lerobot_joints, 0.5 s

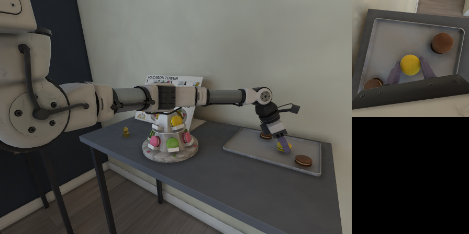R joints 2 81 89 57 87 58 26, 826 -447 878, 9 -48 -87, -99 -15 -1, 46. Torso joints 682. Base. Camera 104 -311 1225, 87 38 -32, 39 -92 -5
{"j1.pos": 2.1, "j2.pos": 80.8, "j3.pos": 89.4, "j4.pos": 57.0, "j5.pos": 86.5, "j6.pos": 58.2, "j7.pos": 25.6, "grip.pos": 42, "t1.pos": 682.0, "forward.pos": 0.0, "left.pos": 0.0, "turn_left.pos": 0.0}

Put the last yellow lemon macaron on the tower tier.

{"j1.pos": -6.5, "j2.pos": 86.8, "j3.pos": 88.5, "j4.pos": 71.6, "j5.pos": 87.5, "j6.pos": 62.0, "j7.pos": 24.5, "grip.pos": 38, "t1.pos": 682.4, "forward.pos": -0.3, "left.pos": -0.1, "turn_left.pos": 0.0}
